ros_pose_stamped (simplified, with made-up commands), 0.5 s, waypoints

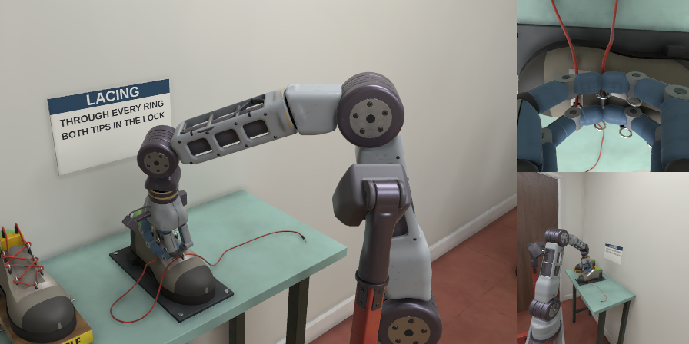R 675 348 93, 17 -6 -98, 96 23 16, 0, tips 18 -7 130, 18 6 130, -18 7 132, -18 -7 132. Base. Camera -188 696 697, 76 -51 -41, -55 -84 2
pose: {position: {x: 0.6747, y: 0.3477, z: 0.0927}, orientation: {x: 0.620, y: 0.779, z: 0.030, w: 0.088}}
gripper: {position: 0.0000}
thumb: {thumb_x: 0.0185, thumb_y: -0.0072, thumb_z: 0.1302}
index: {index_x: 0.0184, index_y: 0.0055, index_z: 0.1302}
middle: {middle_x: -0.0184, middle_y: 0.0067, middle_z: 0.1316}
ring: {ring_x: -0.0184, ring_y: -0.0069, ring_z: 0.1318}
base: {forward: 0.0000, left: 0.0000, turn_left: 0.000}

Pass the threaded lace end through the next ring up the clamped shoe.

pose: {position: {x: 0.6737, y: 0.3316, z: 0.1047}, orientation: {x: 0.608, y: 0.769, z: 0.172, w: 0.100}}
thumb: {thumb_x: 0.0185, thumb_y: -0.0064, thumb_z: 0.1297}
index: {index_x: 0.0184, index_y: 0.0023, index_z: 0.1284}
middle: {middle_x: -0.0184, middle_y: 0.0016, middle_z: 0.1289}
ring: {ring_x: -0.0184, ring_y: -0.0008, ring_z: 0.1288}
base: {forward: -0.0006, left: 0.0000, turn_left: 0.000}
